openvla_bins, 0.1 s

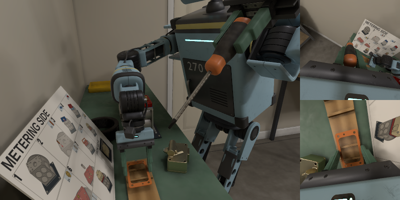R -38 212 586, 8 100 5, -98 9 -19, 65. L 129 -91 304, -61 79 -12, -53 -28 80, 29. Base. Camera 1276, -3 -94 -35

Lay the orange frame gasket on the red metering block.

128 118 126 128 128 128 146 128 128 128 128 128 128 26 128 128 128
